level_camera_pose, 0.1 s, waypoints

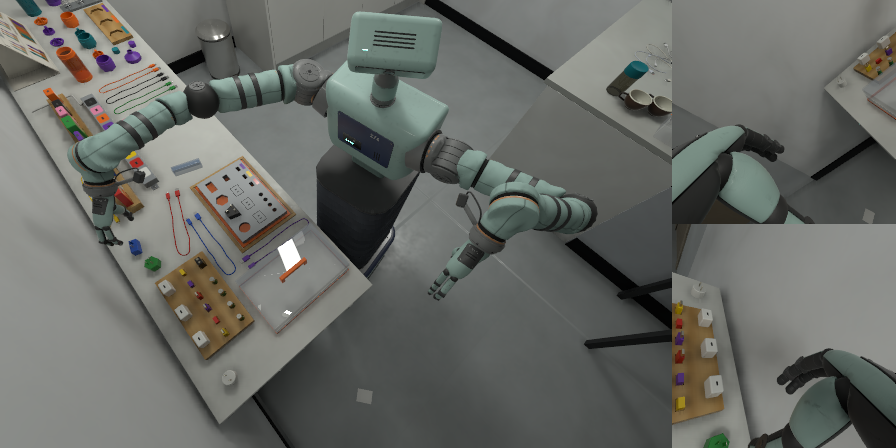R -507 752 336, 1 100 0, -21 0 -98, 57, tips 12 4 105, 20 74 106, 5 74 106. L 272 630 193, 0 100 0, 59 0 81, 81, tips 13 10 103, 18 -89 104, 3 -90 105. Base. Camera 1019, 5 90 44, 100 -6 0
R373688334501600500479500402057t500500500i500500500m500500500 L568658298500600500559500581081t500500500i500500500m500500500 B500500500

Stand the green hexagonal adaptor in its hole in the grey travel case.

R369691333500600500468500405057 L568657298500600500559500581081
